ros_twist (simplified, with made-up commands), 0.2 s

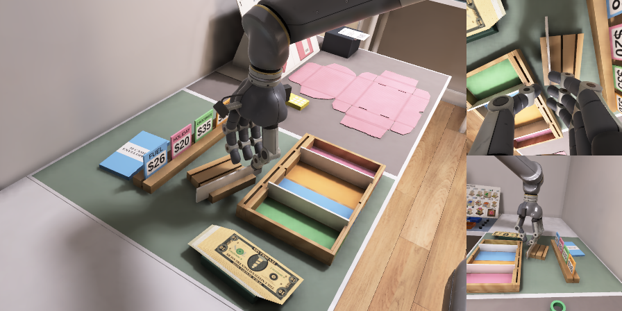R 577 -121 88, 0 -1 -100, 86 -51 1, 11, tips 0 -18 176, 30 16 178, 0 16 178, -30 16 178. Camera 330 522 602, 33 -73 -60, -87 -48 10

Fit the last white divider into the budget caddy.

twist: {linear: {x: 0.084, y: 0.076, z: -0.027}, angular: {x: 0.05, y: 0.03, z: 0.47}}
gripper: {position: 0.011}
thumb: {thumb_x: 0.000, thumb_y: 0.000, thumb_z: 0.000}
index: {index_x: 0.000, index_y: 0.000, index_z: 0.000}
middle: {middle_x: 0.000, middle_y: 0.000, middle_z: 0.000}
ring: {ring_x: 0.000, ring_y: 0.000, ring_z: 0.000}
